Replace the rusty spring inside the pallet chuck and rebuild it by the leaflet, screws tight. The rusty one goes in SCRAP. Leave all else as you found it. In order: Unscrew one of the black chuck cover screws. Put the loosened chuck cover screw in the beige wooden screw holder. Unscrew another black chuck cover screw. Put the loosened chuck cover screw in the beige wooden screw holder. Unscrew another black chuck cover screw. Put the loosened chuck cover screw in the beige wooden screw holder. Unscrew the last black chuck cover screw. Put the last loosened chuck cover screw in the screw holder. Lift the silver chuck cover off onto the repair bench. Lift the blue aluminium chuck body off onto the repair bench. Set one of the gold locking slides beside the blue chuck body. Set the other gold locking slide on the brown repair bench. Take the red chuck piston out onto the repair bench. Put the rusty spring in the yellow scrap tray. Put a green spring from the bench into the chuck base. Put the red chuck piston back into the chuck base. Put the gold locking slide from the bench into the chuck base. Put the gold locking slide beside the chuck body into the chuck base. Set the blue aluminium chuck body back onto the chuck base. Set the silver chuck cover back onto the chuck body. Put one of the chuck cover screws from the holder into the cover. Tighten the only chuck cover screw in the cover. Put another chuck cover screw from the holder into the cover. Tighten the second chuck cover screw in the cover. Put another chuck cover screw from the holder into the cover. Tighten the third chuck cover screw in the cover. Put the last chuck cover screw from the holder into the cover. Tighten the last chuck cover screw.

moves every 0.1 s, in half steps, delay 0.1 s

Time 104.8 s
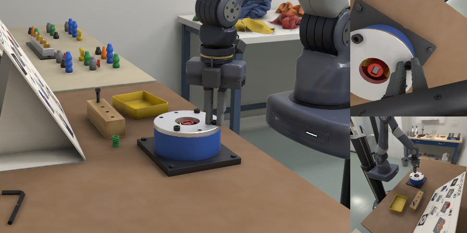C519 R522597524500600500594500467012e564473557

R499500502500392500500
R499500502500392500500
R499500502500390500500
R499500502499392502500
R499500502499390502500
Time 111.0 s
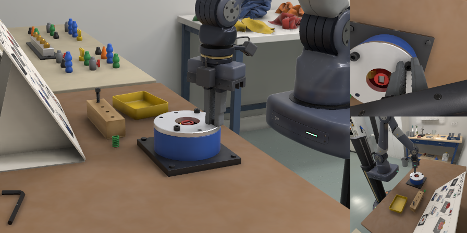C519 R522597524500600500577500436012e564473557

R499500502500406500500
R499500502500392500500
R499500502500394500500
R499500502499390502500
R499500502499390502500
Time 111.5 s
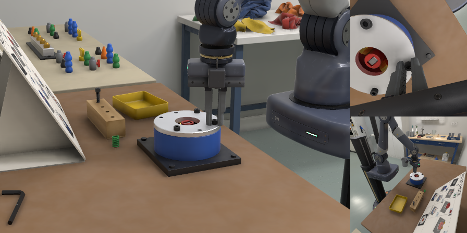C519 R522597524501600500600499507012e564473557

R499500502501392503500
R499500502501390503500
R499500502500390500500
R499500502500390500500
R499500502500390500500
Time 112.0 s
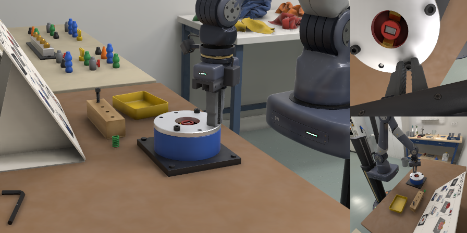C519 R522597524501600500544500590012e564473557

R499500502502392501500
R499500502501392503500
R499500502499392502500
R499500502500390500500
R499500502502392501500
